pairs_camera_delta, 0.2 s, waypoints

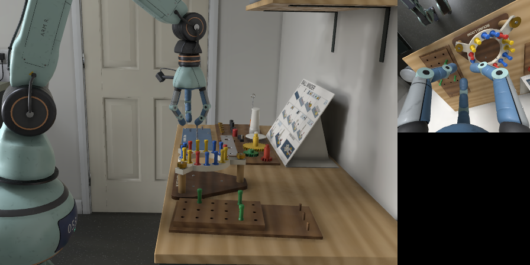R -25 -36 1162, 0 96 27, 80 -16 58, 30, tips 0 -23 146, 20 11 146, -20 11 146. Base. Camera 485, 2 -97 -25

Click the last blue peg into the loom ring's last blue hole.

position x=-42 y=-6 z=-20 rotation rx=-0.2 ry=-0.1 rz=+0.5 grip=+1 thumb thumb_x=+0 thumb_y=+0 thumb_z=+0 index index_x=+1 index_y=+1 index_z=+1 middle middle_x=+0 middle_y=+0 middle_z=+0 | base forward=+0 left=+0 turn_left=+0.0
